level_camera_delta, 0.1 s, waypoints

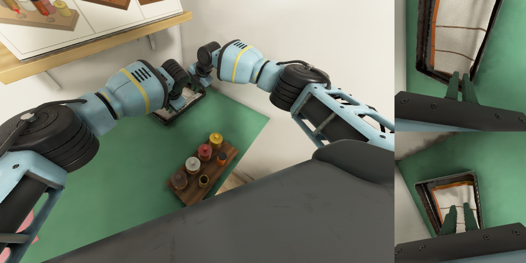R -13 421 566, -28 93 25, 71 37 -60, 16. L -125 422 425, -27 93 25, 71 36 -60, 9. Base. Head -19 54. Camera 483, 0 81 58, 100 0 0

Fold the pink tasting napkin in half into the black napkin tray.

R501493498505500506500 L501492498504500506506 B500500500 E500499
